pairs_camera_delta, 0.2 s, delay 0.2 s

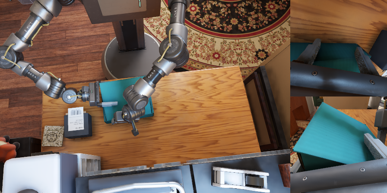R -153 -17 1116, 98 -6 18, 14 86 -50, 106. L -118 126 1126, -34 33 88, -93 3 -37, 76. Base. Camera 1160, -3 -29 -96

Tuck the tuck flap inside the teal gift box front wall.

R: position x=-1 y=+2 z=+9 rotation rx=+3.4 ry=-1.5 rz=+0.5 grip=-1 | L: position x=-1 y=-1 z=+2 rotation rx=+0.3 ry=+0.1 rz=+0.5 | base forward=+0 left=+0 turn_left=+0.0
